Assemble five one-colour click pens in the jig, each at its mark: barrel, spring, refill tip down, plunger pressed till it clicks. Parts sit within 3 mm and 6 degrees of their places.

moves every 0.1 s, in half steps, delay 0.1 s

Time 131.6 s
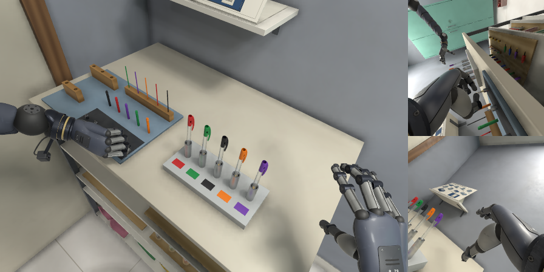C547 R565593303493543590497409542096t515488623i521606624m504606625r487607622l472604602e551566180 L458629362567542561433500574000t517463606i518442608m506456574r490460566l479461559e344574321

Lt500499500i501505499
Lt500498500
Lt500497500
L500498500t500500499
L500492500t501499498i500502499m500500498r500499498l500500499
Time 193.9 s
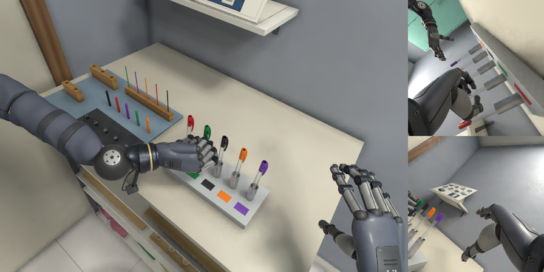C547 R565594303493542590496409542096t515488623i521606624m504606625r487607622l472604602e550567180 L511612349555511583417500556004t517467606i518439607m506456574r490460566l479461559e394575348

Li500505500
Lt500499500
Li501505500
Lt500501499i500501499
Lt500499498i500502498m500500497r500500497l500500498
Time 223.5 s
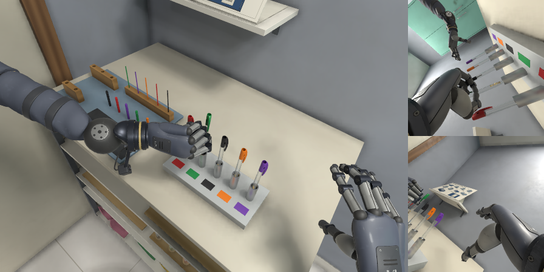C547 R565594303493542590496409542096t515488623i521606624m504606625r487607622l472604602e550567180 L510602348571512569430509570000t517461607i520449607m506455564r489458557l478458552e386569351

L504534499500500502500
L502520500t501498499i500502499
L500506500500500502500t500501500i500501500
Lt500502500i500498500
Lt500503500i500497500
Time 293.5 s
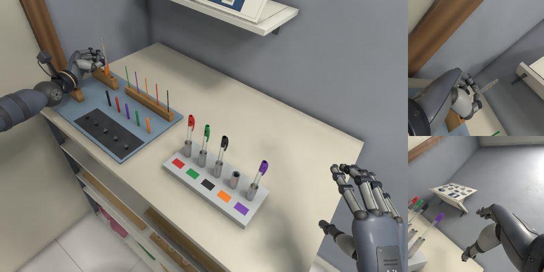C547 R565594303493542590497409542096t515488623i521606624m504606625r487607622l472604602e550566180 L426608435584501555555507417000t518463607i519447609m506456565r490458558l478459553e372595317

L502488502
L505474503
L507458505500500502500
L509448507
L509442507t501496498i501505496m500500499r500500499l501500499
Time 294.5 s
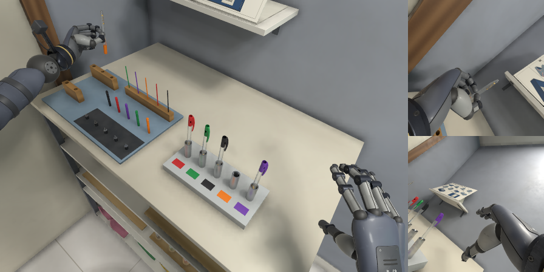C547 R565594303493542590496409542096t515488623i521606624m504606625r487607622l472604602e550566180 L430588438584502555555509417000t518464608i520448607m506456564r490458557l479459552e382599315

L500484502
hold
L500500500
hold
L500514500t500495497i500503499
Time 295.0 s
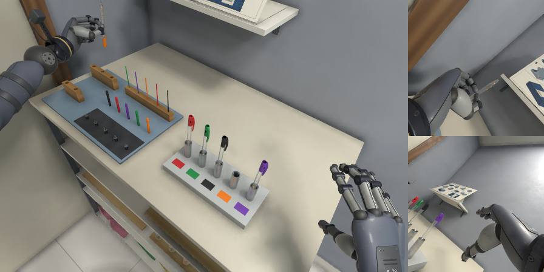C547 R565594303493542590496409542096t515488623i521606624m504606625r487607622l472604602e550566180 L430584439584503555555509417000t518464608i520448607m506456564r490458557l479459552e384599316

L495586495
L484668486e425474513
L473672484e443472523
L481576493e478486513
L498496500e496500501
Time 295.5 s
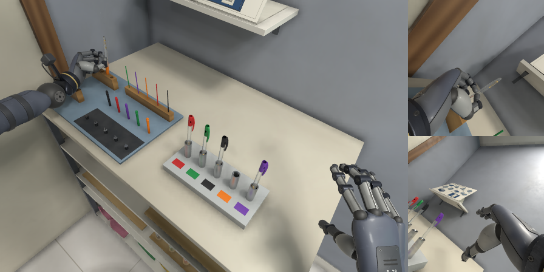C547 R564594303493542590496409542096t515488623i521606624m504606625r487607622l472604602e550566180 L426612437584502555555509417000t518464608i520448607m506456564r490458557l479459552e373595319

L506480499e501504496
Le502502498
hold
hold
hold
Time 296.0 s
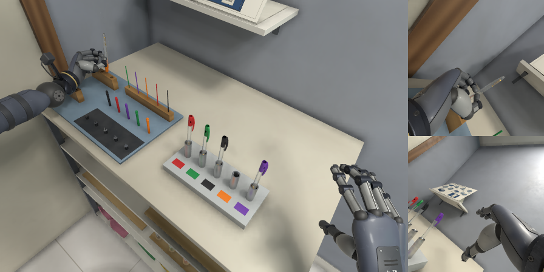C547 R565594303493542590496409542096t515488623i521606624m504606625r487607622l472604602e550566180 L427610436584503555555509417000t518464608i520448607m506456564r490458557l479459552e373595318

L502498502499498504500
L507494503493498509500
L509492505488500514500
L511490506485500518500
L513488508479498525500
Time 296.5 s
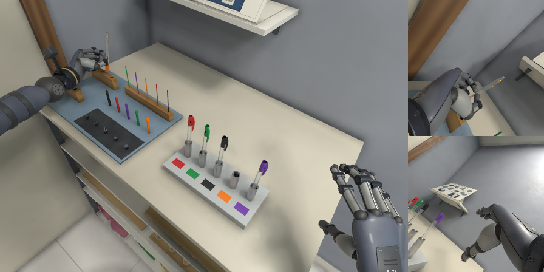C547 R565594303493542590497409542096t515488623i521606624m504606625r487607622l472604602e550566180 L428609437583513555554508416000t518464608i520448607m506456564r490458557l479459552e376597316

L513488508478498528500
L513490506476498530500
L511492506476498530500
L509492507476498530500t500494496i500503499
L509492507478500530500
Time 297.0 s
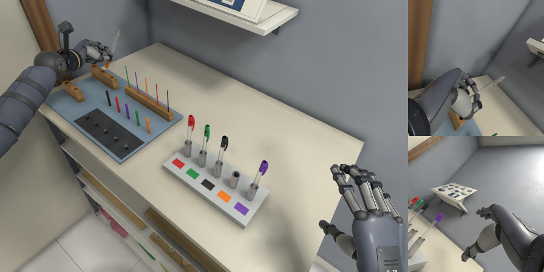C547 R565594303493542590497409542096t515488623i521606624m504606625r487607622l472604602e550566180 L431607439574544550554505416000t518464608i520448607m506456564r490458557l479459552e395601315

L509492507478500531500
L509494507478500531500
L509492507478500531500
L509492507478500531500
L509492507478500531500
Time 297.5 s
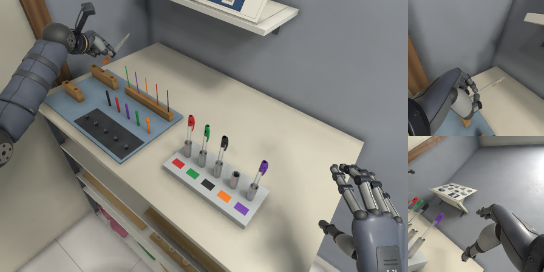C547 R565594303493542590497409542096t515488623i521606624m504606625r487607622l472604602e550566180 L433606440557572539553504415000t518464607i519447607m506456564r490458557l479459552e403596323

L509492507478500530500
L509492507480500529500
L509494505480500531500
L505496503478500531500
L502496502478502531500
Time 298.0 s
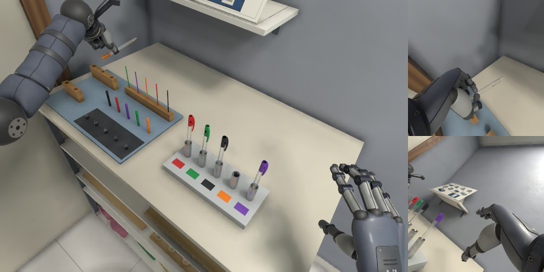C547 R565594303493542590497409542096t515488623i521606624m504606625r487607622l472604602e550566180 L434606441533591523552502415000t518464607i519447607m506456564r490458557l479459552e408589334

L496496499482506531500
L491498495487512532500
L484500490489514532500i500502500
L480500487488514530500
L478500487488514530500
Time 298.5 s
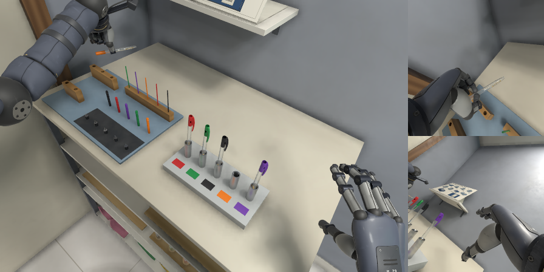C547 R565594303493542590497409542096t515488623i521606624m504606625r487607622l472604602e550566180 L431606439506599508544504410000t518464607i519447608m506456564r490458557l479459552e409582341

L478502487489514532500
L480504487487514532500i501504497
L480504487486514530500
L478502485488514530500
L478504485488514530500
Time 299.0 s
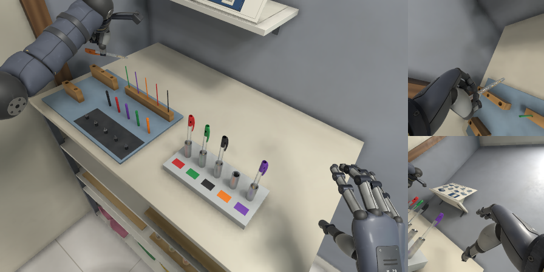C547 R565594303493542590497409542096t515488623i521606624m504606625r487607622l472604602e550566180 L423606435475597497530505405000t518462606i519446609m506456564r490458557l479459552e406580343

L480504485489514532500
L478504485487514532500
L478506485486514530500
L480506487488514530500
L482504487490512528500
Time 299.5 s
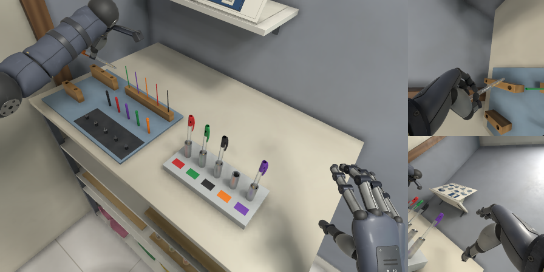C547 R565594303493542590497409542096t515488623i521606624m504606625r487607622l472604602e550566180 L417607431450586492517501401000t518462606i519446609m506456564r490458557l479459552e404580344

L482504488490510526500t500497499i501505497
L487502492493508519500
L491502493496506511500
L495500497497504505500
hold
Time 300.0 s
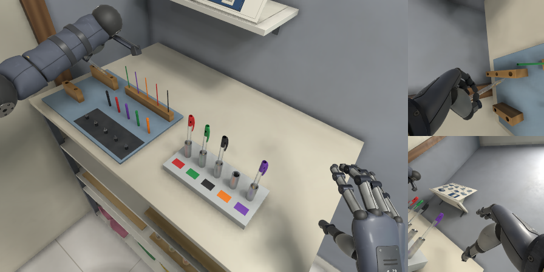C547 R565594303493542590497409542096t515488623i521606624m504606625r487607622l472604602e550566180 L413607429435575491509497401000t518463606i519446609m506456564r490458557l479459552e402581343

L500500500500500500500
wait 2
L504504499503498495500t500498499m500500501r500500501
L508510499505496491500m500500502l500500501
L512514498505496491500t500499500i501504497r500500502l500501502
L512516500505498493500m500500502r500501502
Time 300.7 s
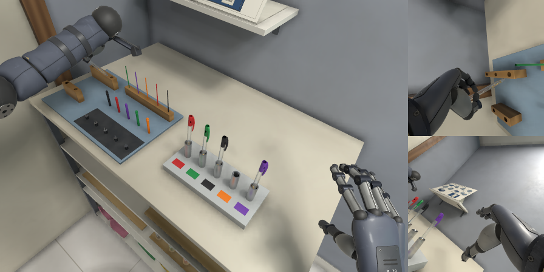C547 R565594303493542590496409542096t515488623i521606624m504606625r487607622l472604602e550566180 L414608429437577492510498401000t518463606i519446609m506456565r490458558l479459552e402581343

L514516502503498495500m500500502r500501502l501501502
L514516502m500500502
L514516502i500502499m500500502r500500501
L514514502r500500501l500500501
L508510501r500500501
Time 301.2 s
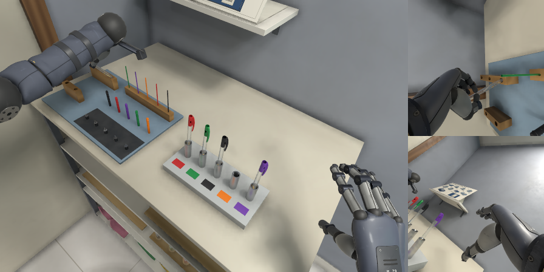C547 R565594303493542590496409542096t515488623i521606624m504606625r487607622l472604602e550566180 L418613429440580492512500401000t517464607i519447607m506456568r490459561l479460555e405582342

Lm500500501
L500502500r500500501
hold
L498498500t501496498
L490490497t501495497i501503498m500500499r500500499l500499499
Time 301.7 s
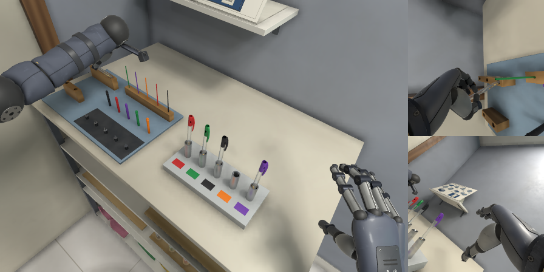C547 R565594303493542590496409542096t515488623i521606624m504606625r487607622l472604602e550566180 L418614429440580492512500401000t517464607i519447607m506456569r490459562l479460556e405582342

L482480499500500498500t501494497m500500497r500500497l500499498
L486476504501498492500
L497480508506492483500i500503499m500500497r500499497l500499498
L512486514509486476500m500499498
L525494517512484470500
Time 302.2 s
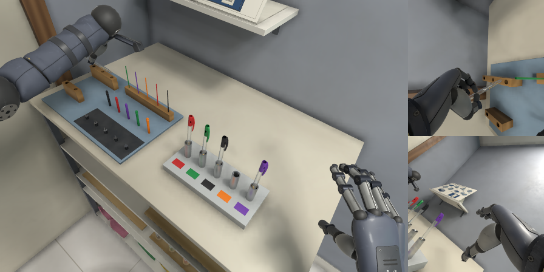C547 R565594303493542590496409542096t515488623i521606624m504606625r487607622l472604602e550566180 L417610430447585492516501401000t517464608i519448607m506456566r490458558l478459553e403581343

L529498518511484468500
L527500518511484468500
L525498521513484468500
L525500519513484468500
L527500518513484468500
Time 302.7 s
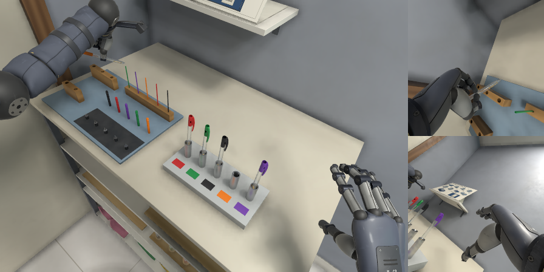C547 R565594303493542590496409542096t515488623i521606624m504606625r487607622l472604602e550566180 L425610436475597496531505405000t517464608i519448607m506455565r490458558l478459553e408580343

L527500518513484468500
L527500516511484468500
L525500517511484468500
L522502515513484468500
L520506513512484470500
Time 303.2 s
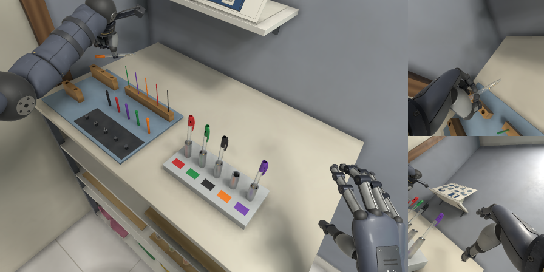C547 R565594303493542590497409542096t515488623i521606624m504606625r487607622l472604602e550566180 L433610441505600506546503411000t517464608i519448607m506455565r490458558l478459553e412580343

L518516512511486476500
L518526512508490483500
L513534506504494489500
L505532503501498496500
L500522500
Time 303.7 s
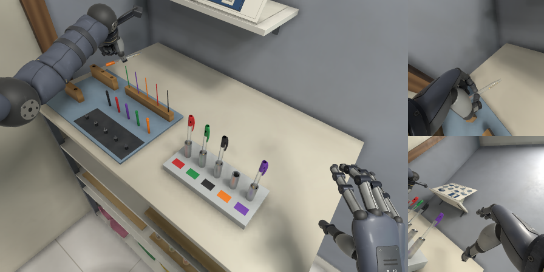C547 R565594303493542590497409542096t515488623i521606624m504606625r487607622l472604602e550566180 L438617443521597514555500416000t517464608i519448607m506455565r490458558l478459553e414582340

Lt501494496i500502500l501500499
hold
hold
L496506499502502500500
L490512497504504497500
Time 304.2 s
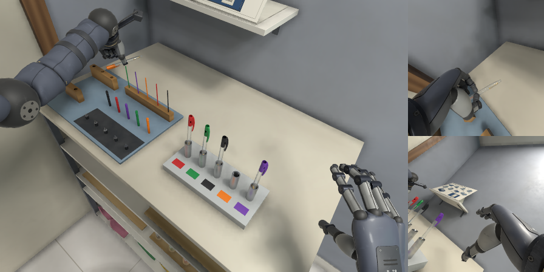C547 R565594303493542590497409542096t515488623i521606624m504606625r487607622l472604602e550566180 L438618443521597514554500416000t518463606i519446609m506455565r490458558l479459552e414582340

L490514497507502491500
L493508497512500482500i501505497
L495502495518500471500
L491490493526500460500e463544453
L484480488537500446500e452552436
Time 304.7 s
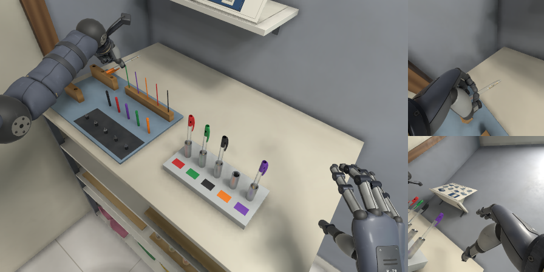C547 R565594303493542590497409542096t515488623i521606624m504606625r487607622l472604602e550566180 L437619443537590524554500416000t518462606i519446609m506455565r490458558l479459552e410588335

L478474485545500437500
L473476480548500430500
L471482480548500430500t500496499
L471488480545500435500
L471492482540500440500
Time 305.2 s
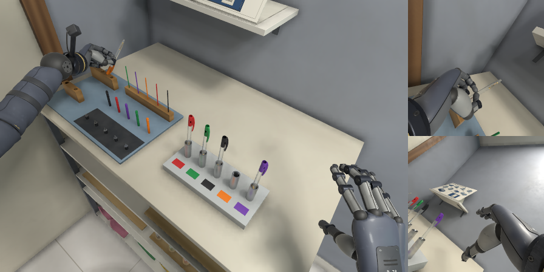C547 R565594303493542590496409542096t515488623i521606624m504606625r487607622l472604602e550566180 L432611440577539551554503416000t518462606i519446609m506455565r490458558l479459552e396600317

L471500484535500446500
L474506486528498457500e413466527
L480506489518500473500e459478520
L495502495508502487500e487490510
hold
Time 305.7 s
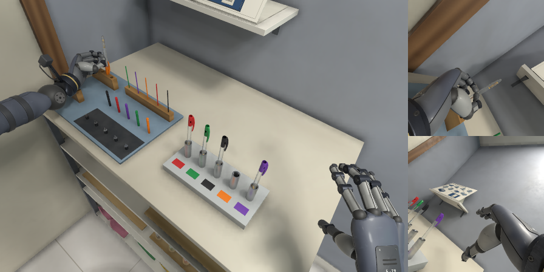C547 R565594303493542590496409542096t515488623i521606624m504606625r487607622l472604602e550567180 L426610436583495555556503417000t518463606i519446609m506455565r490458558l479459552e373595318

hold
Lt500497498i501506496
hold
hold
L502492500
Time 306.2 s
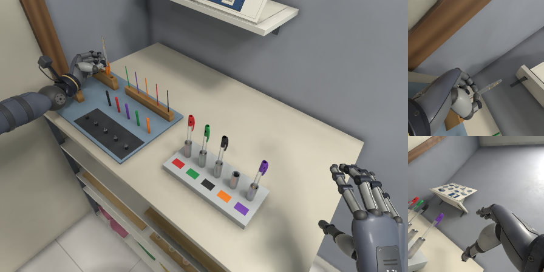C547 R565594303493542590496409542096t515488623i521606624m504606625r487607622l472604602e550566180 L427610436583494555555503417000t518463606i519446609m506455565r490458558l479459552e373594319

L504478501
L507458505498498502500
L509442507
L511432506498500502500
L513430506498500502500
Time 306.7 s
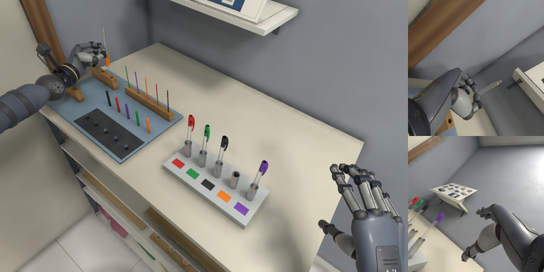C547 R565594303493542590496409542096t515488623i521606624m504606625r487607622l472604602e550566180 L428600437583496556556503417000t518463606i519446609m506455565r490458558l479459552e375597316

L511440504498500502500
L507456505
L503472504
hold
hold
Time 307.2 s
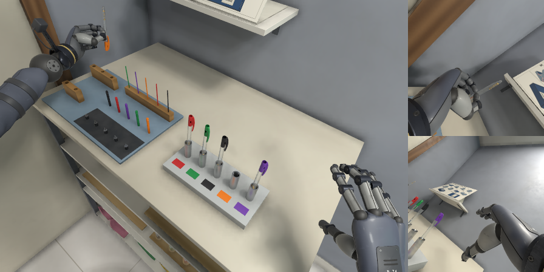C547 R565594303493542590497409542096t515488623i521606624m504606625r487607622l472604602e550566180 L430588438583498556556502417000t518463606i519446609m506455565r490458558l479459552e385600315

L498514498
L491586493
L482664487e429472523
L474644488e453476521
L487546494500500500500e485492506
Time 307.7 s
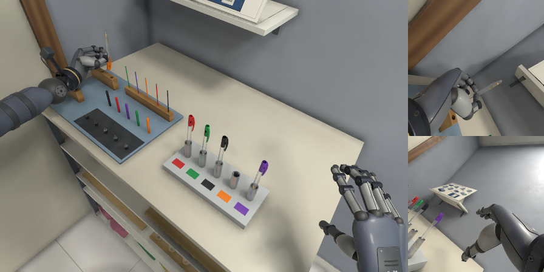C547 R565594303493542590497409542096t515488623i521606624m504606625r487607622l472604602e550566180 L428610436583498556556502417000t518463606i519447609m506455565r490458558l479459552e376597317

L502492500498500502500
L506488499
L502494500
hold
hold
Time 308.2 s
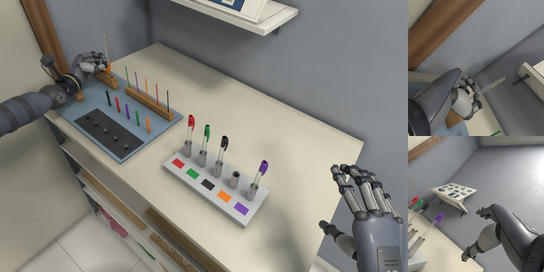C547 R565594303493542590497409542096t515488623i521606624m504606625r487607622l472604602e550567180 L427610436583498556556503417000t518464607i519447608m506455565r490458558l479459552e374596318

hold
hold
hold
L504490501497500505500
L505480503493500509500
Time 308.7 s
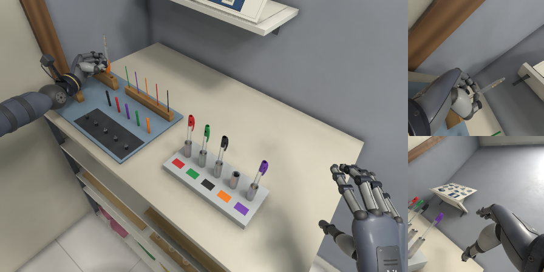C547 R565594303493542590497409542096t515488623i521606624m504606625r487607622l472604602e550567180 L427610436583499556556503417000t518464607i519447608m506455565r490458558l479459552e374596318

L509464505490500516500
L511450506487500524500
L513440508484502529500
L515442506480502531500
L518454501479500533500
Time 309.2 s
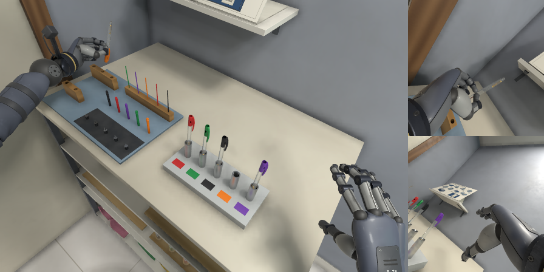C547 R565594303493542590497409542096t515488623i521606624m504606625r487607622l472604602e550567180 L430599438581521554555504416000t518464607i519447608m506455565r490458558l479459552e387601313

L520466497479498533500
L519476495478500531500
L519484493476500532500
L521488493476500532500
L523490491478500531500
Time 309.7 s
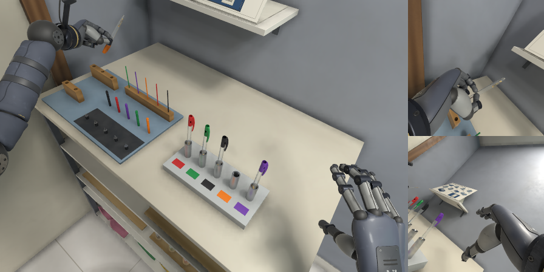C547 R565594303493542590496409542096t515488623i521606624m504606625r487607622l472604602e550567180 L435593436570554547554503416000t517464607i519447608m506455565r490458558l479459552e402599318

L525490490478500531500
L525492488478500531500
L525492488478500531500
L527492488478502531500e518472538
L529490488478502531500e520470540
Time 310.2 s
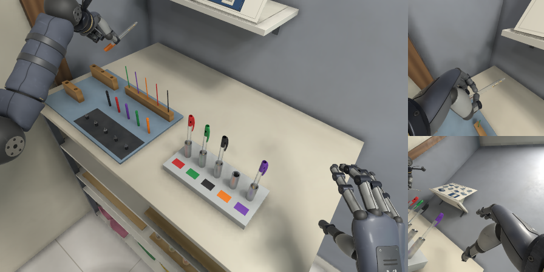C547 R565594303493542590496409542096t515488623i521606624m504606625r487607622l472604602e550567180 L441592433550580534553502415000t517464607i519447608m506455565r490458558l479459552e408594327

L530492485476500532500e526468537
L532490481476500532500
L533490479480502531500
L533490479486508528500
L529490478494516525500
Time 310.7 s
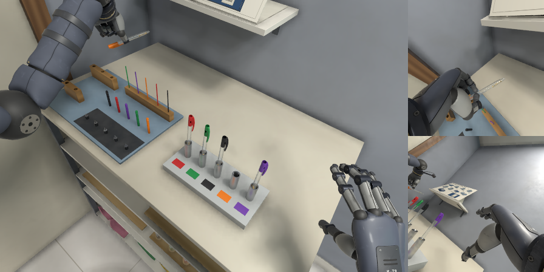C547 R565594303493542590497409542096t515488623i521606624m504606625r487607622l472604602e550566180 L448590428524596516552501414000t517464607i519447608m506455565r490458558l479459552e415586336

L528490474499524522500
L530490471501528522500
L532488467503530522500
L535486464503530520500
L537488462503528520500
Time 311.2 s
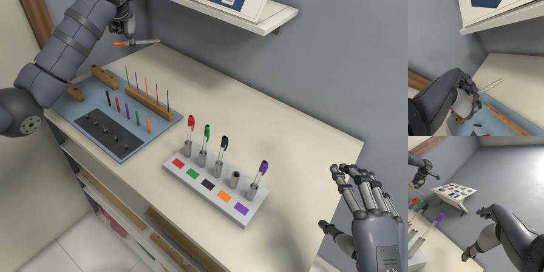C547 R565594303493542590496409542096t515488623i521606624m504606625r487607622l472604602e550566180 L456587419505599513527512404000t517464607i519447608m506455565r490458558l479459552e416585336

L537486460503528520500
L537486460503530520500
L537486460503530520500
L537488460503528520500
L537486462503528520500
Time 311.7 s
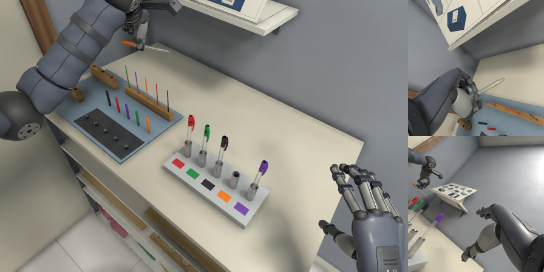C547 R565594303493542590496409542096t515488623i521606624m504606625r487607622l472604602e550566180 L465583409491598517501517401000t517464607i519447608m506455565r490458558l479459552e417586335

L535486463503528520500
L535486461503528520500
L535486461503528520500
L535486461503530520500e503492508
L535488461503530520500
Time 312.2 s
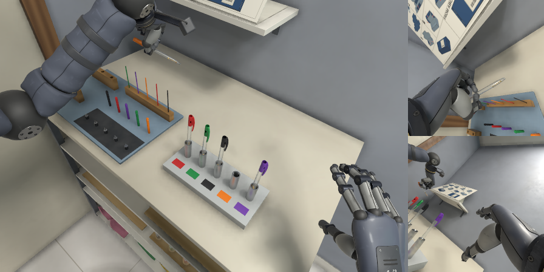C547 R565594303493542590496409542096t515488623i521606624m504606625r487607622l472604602e550566180 L474580399478595524472518406000t517464607i519447608m506455565r490458558l479459552e418585335

L535486463503528520500
L535488463503528520500
L535488461503528520500
L535488461503528520500
L533488463503528520500
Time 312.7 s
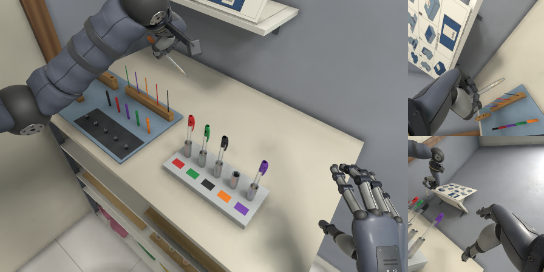C547 R565594303493542590497409542096t515488623i521606624m504606625r487607622l472604602e550566180 L483576389469588534445513417000t517464607i519447608m506455565r490458558l479459552e421583337

L531492463503528520500
L531492463503528520500
L531492463503528520500
L531494463505526518500
L529496463510526511500
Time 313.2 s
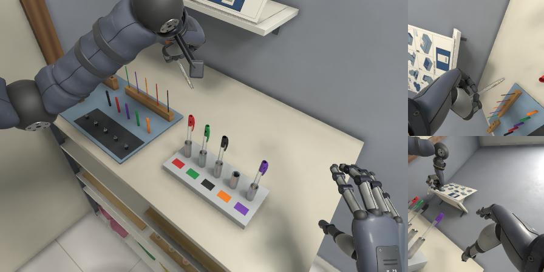C547 R565594303493542590497409542096t515488623i521606624m504606625r487607622l472604602e550566180 L491574379463581546424503435000t517464607i519447608m506455565r490458558l479459552e425580338

L527496464513524506500
L525498464514524502500
L527498464516524500500
L525500466518524499500
L525500466518524501500
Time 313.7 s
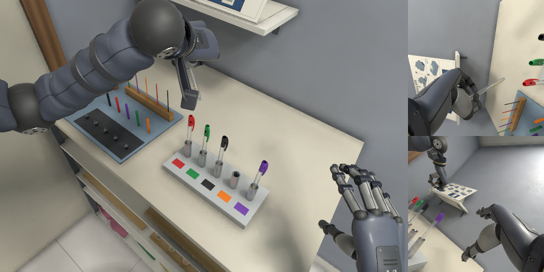C547 R565594303493542590496409542096t515488623i521606624m504606625r487607622l472604602e550566180 L499572370472572564411507454000t517464607i519447608m506455565r490458558l479459552e425581336

L523500466516524502500
L523502466516524500500
L524504468516524500500e484502504
L524504468516522500500
L524502468516522500500
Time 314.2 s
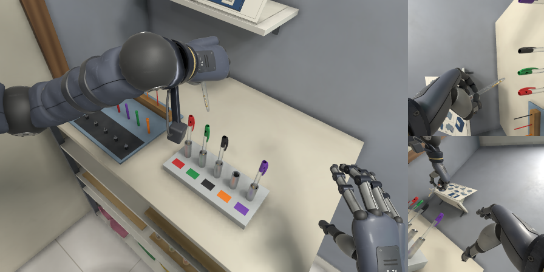C547 R565594303493542590496409542096t515488623i521606624m504606625r487607622l472604602e550566180 L506572362488560579403512477000t517464607i519447608m506455565r490458558l479459552e422583336

L524504468516524502500
L522504470516524502500
L522504470516524500500
L522504470516522500500
L522502470516522500500
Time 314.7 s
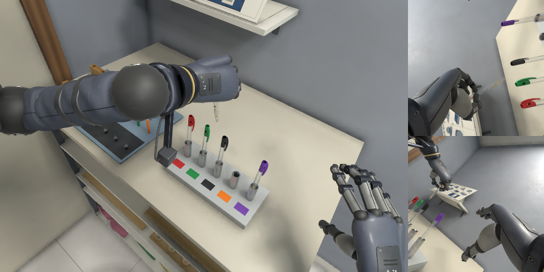C547 R565594303493542590496409542096t515488623i521606624m504606625r487607622l472604602e550566180 L513573354506547588401513500000t517464607i519447608m506455565r490458558l479459552e418584337

L522502470516524500500
L522504470516524500500
L522504470516522502500
L520504473516522502500
L520502473516522500500
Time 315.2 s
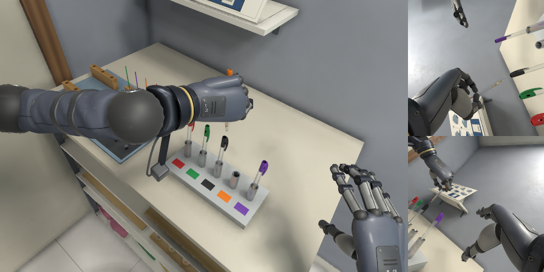C547 R565594303493542590496409542096t515488623i521606624m504606625r487607622l472604602e550566180 L520573345526532591404510524000t517464607i519447608m506455565r490458558l479459552e416583338

L520504473516522500500e494490513
L522504472516522500500
L523504474516522500500
L519504477516522500500
L513506482514522502500
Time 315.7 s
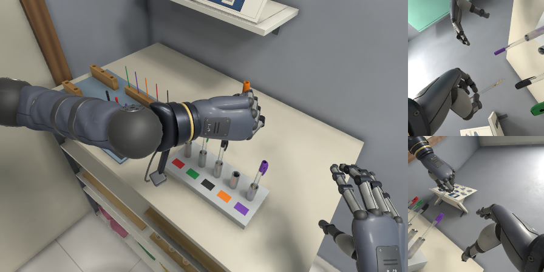C547 R565594303493542590497409542096t515488623i521606624m504606625r487607622l472604602e550567180 L526574338543519588410506542000t517464607i519447608m506455565r490458558l479459552e415582340

L506504489508514501500
hold
hold
hold
L507506493506508501500
L512518486510518503500
